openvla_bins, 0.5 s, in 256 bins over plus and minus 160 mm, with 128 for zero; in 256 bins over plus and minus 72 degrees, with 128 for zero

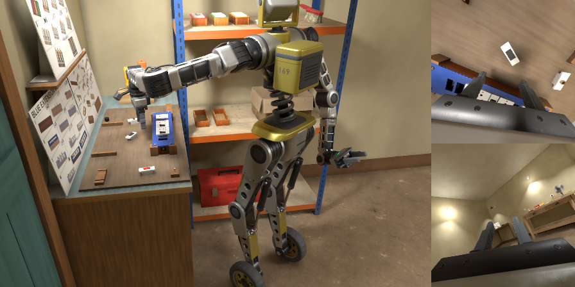R 614 57 1425, 43 -8 -90, -77 48 -41, 40. L -312 -89 1406, 1 88 47, -38 -43 82, 72. Base. Camera 1504, -1 -88 -47

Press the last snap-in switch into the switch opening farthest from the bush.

128 128 128 128 128 128 93 102 135 125 128 188 160 166 128 128 128
